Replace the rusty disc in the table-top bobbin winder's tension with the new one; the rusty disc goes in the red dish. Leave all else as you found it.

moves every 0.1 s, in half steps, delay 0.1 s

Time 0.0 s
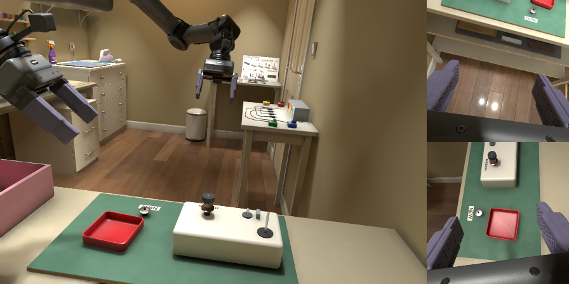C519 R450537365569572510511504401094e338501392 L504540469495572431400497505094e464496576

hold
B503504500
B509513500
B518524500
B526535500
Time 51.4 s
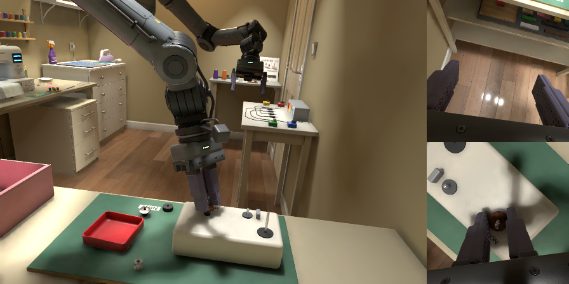C519 R505573373526593475432500427024e428465368 L532540500494572431400497505094e493496607

R501456498
R498452499
R485458498
R473472499
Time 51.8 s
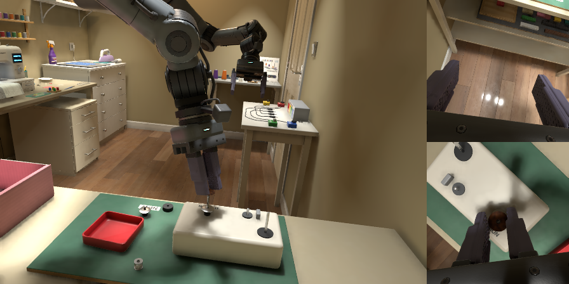C519 R504565372527593475432500427024e426459367 L532540500494572431400497505094e493496607

R470488497
R476496498
R487500499
hold
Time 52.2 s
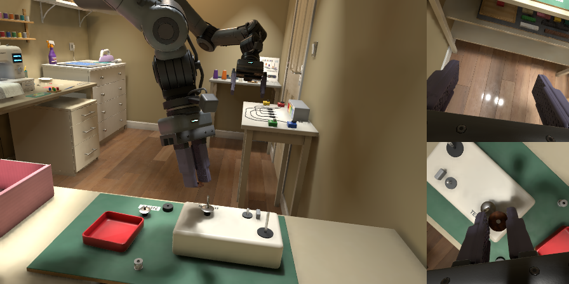C519 R498563372526593475432500427024e423454366 L532540500494572431400497505094e493496607

hold
hold
R483500497502506501500
R463500496503510502500
R441506495505516503500
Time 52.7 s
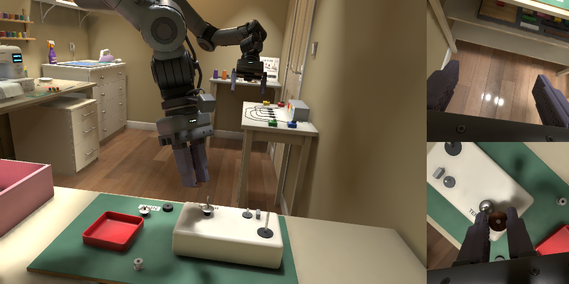C519 R496563372525594475430500429024e422451366 L532540500494572431400497505094e493496607

R421514495507522504500
R410524493509526505500
R407532494508526507500
R409538495508526507500
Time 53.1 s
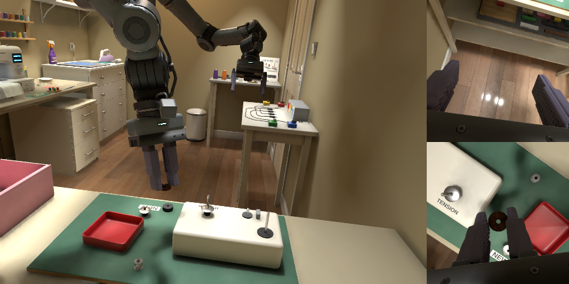C519 R478567370518596477419501442024e418444365 L532540500494572431400497505094e493496607

R414540493506526506500
R430540493504522505500
R454540497505514503500
R477538501503506502500
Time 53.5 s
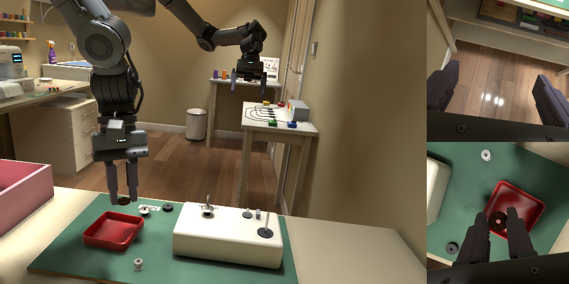C519 R462576369510597478410500457024e417444366 L532540500494572431400497505094e493496607

R491532500
R498518499
hold
hold
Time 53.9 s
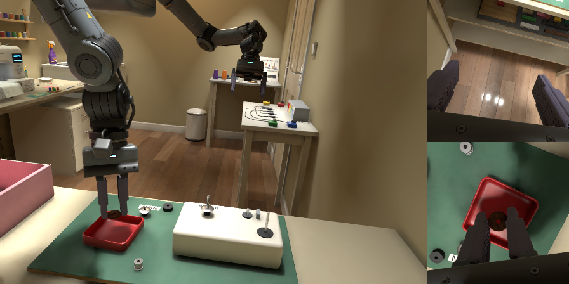C519 R460582369509597479409500459024e418448366 L532540500494572431400497505094e493496607

hold
R500514500
R500530500
R499538502
